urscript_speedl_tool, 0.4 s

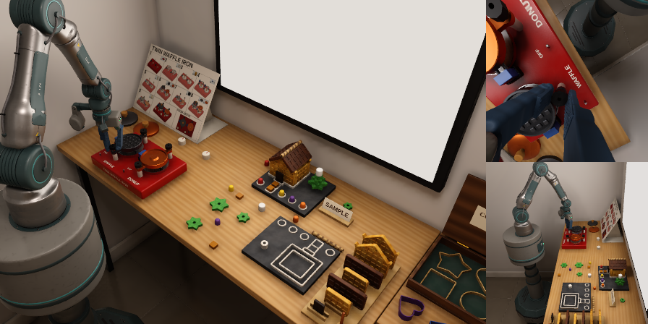R -495 1035 1356, 0 100 -1, -100 0 3, 25. Base. Camera 1139, 0 63 77, 100 0 0

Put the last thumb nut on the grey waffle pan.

speedl(in_tool([-0.025, -0.006, 0.000, 0.00, 0.01, 1.91]), a=5)
rq_move(157)
set_base([0.000, 0.000, 0.000])
